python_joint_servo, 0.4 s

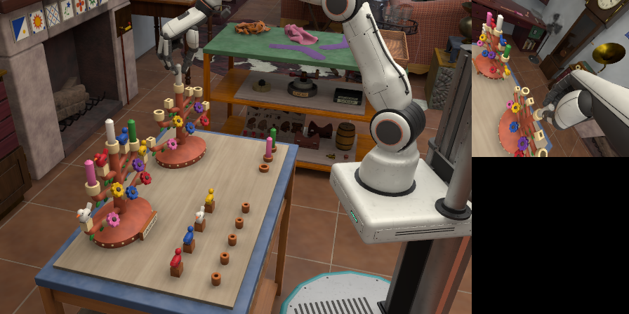R joints 47 28 71 17 70 -87, 623 -415 337, 5 -2 -100, 99 13 5, 8, tips 21 51 176, 34 80 178, 9 82 177, -15 61 80, -31 59 73. Torso joints 531. Base. Camera 668 1028 879, -14 -84 -52, -99 15 3
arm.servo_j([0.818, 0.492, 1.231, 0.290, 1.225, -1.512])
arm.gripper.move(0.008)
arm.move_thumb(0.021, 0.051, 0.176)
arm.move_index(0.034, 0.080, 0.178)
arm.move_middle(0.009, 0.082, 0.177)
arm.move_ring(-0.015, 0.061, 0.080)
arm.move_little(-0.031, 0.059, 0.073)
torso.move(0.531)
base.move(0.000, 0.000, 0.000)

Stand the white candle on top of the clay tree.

arm.servo_j([0.821, 0.509, 1.229, 0.293, 1.232, -1.515])
arm.gripper.move(0.000)
arm.move_thumb(0.023, 0.074, 0.168)
arm.move_index(0.032, 0.069, 0.174)
arm.move_middle(0.008, 0.069, 0.171)
arm.move_ring(-0.014, 0.061, 0.080)
arm.move_little(-0.030, 0.059, 0.073)
